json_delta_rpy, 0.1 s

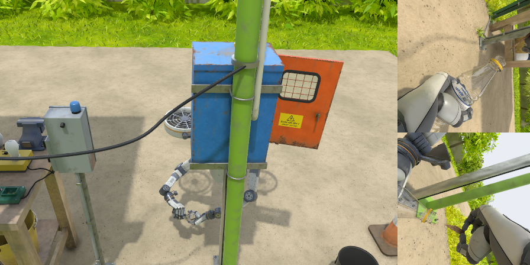R 353 -335 327, 67 3 -74, 40 82 40, 2, tips 18 33 107, 19 56 109, 7 45 63, -10 43 57, -22 42 51. L 206 -277 205, -55 -83 0, -61 40 68, 21, tips 16 -23 123, 21 -67 124, 4 -53 124, -12 -55 120, -27 -88 109. Camera 1777 -324 2029, -82 5 -57, 4 100 3

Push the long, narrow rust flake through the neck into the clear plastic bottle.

{"right": {"position": {"x": -2.5, "y": 3.1, "z": -2.8}, "rotation": {"roll": 0.6, "pitch": 0.7, "yaw": 0.5}, "grip": 0.00}, "left": {"grip": 0.07}}
